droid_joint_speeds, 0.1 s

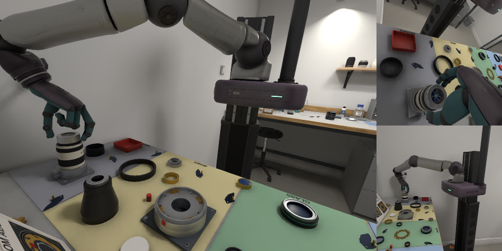R joints 36 82 -51 40 47 103 167, 402 -451 121, 6 -8 -99, -57 81 -11, 62, tips 15 9 124, 23 85 126, 6 86 126, -10 40 66, -21 39 60. Torso joints 781. Base. Camera 727 -28 281, -93 -26 -26, -28 96 6

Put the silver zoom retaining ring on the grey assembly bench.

[0.00, 0.00, 0.00, 0.00, 0.00, 0.00, 0.00, 0.46, 0.000, 0.000, 0.000, 0.000, 0.000, 0.000, 0.000, 0.000, 0.000, 0.000, 0.000, 0.000, 0.000, 0.000, 0.000, 0.000, 0.000, 0.000, 0.00]
